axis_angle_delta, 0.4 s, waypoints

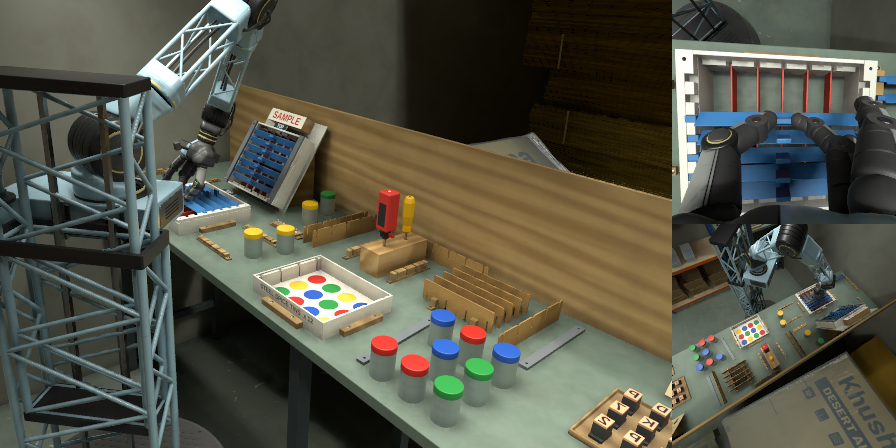R 574 27 78, -23 33 -92, 71 70 7, 17, tips 0 -21 176, 30 100 175, 0 19 178, -30 101 174. Base. Camera -1079 -597 672, 93 7 -37, 10 -99 6

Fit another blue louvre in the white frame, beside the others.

position: 0.0 0.0 0.0; gripper: 2.0; thumb: 0.0 -0.1 0.0; index: 0.0 0.0 0.0; middle: 0.0 0.1 0.0; ring: 0.0 0.0 0.0
base: 0.0 0.0 0.0
